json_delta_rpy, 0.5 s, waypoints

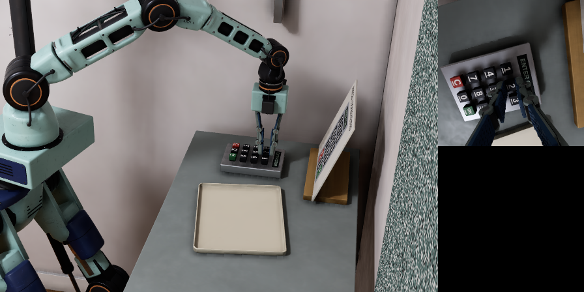R 493 425 63, 0 1 -100, 96 27 0, 18. Base. Camera 1106 -1253 1067, -36 79 -49, 90 43 3

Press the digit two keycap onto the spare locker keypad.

{"arm": {"position": {"x": 0.0, "y": 0.1, "z": -1.3}, "rotation": {"roll": 0.0, "pitch": 0.0, "yaw": -0.5}, "grip": 0.24}}
